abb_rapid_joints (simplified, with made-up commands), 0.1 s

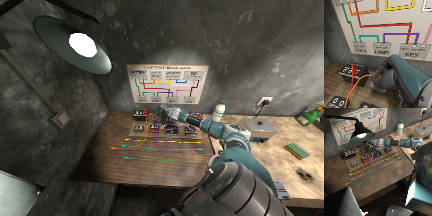R joints 15 60 -28 83 23 -20 94, 625 -417 128, 57 40 -72, 71 -69 18, 3, tips 20 35 123, 15 61 126, 7 45 64, -10 42 56, -22 42 52. Torso joints 839. Base. Camera 116 -59 718, 58 -47 -66, -63 -77 0
MoveAbsJ [15.3,59.9,-28.5,83.4,22.5,-20.1,93.5], v10, fine, tool0;
g_MoveTo 3.4;
Set_thumb [20.3,35.0,123.5];
Set_index [15.3,61.4,125.9];
Set_middle [6.7,45.5,64.1];
Set_ring [-10.0,42.5,56.4];
Set_little [-22.1,42.1,51.6];
Set_torso [838.8];
Set_base [0.0,0.0,0.0];

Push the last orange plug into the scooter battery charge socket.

MoveAbsJ [29.6,70.4,-47.2,85.4,44.8,-14.1,81.4], v800, fine, tool0;
g_MoveTo 5.5;
Set_thumb [17.1,31.5,124.4];
Set_index [15.4,62.4,125.3];
Set_middle [6.7,41.5,70.1];
Set_ring [-10.0,41.5,60.4];
Set_little [-21.1,39.1,57.6];
